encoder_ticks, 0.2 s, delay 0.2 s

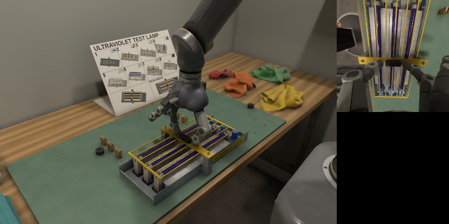R joints 1 20 -1 125 -10 40 -10, 491 -17 110, 1 0 -100, 100 -5 1, 51, tips 0 -38 176, 30 124 157, 0 36 178, -30 124 157. Torso joints 800. Base. Camera 82 494 565, 60 -63 -50, -72 -69 1
2063,2275,2035,3468,1936,2506,1931,51,0,-38,176,30,124,157,0,36,178,-30,124,157,800,0,0,2048

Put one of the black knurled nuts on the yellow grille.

2039,2270,2041,3416,1914,2572,1937,43,0,-34,176,30,125,157,0,32,178,-30,125,157,800,0,0,2048
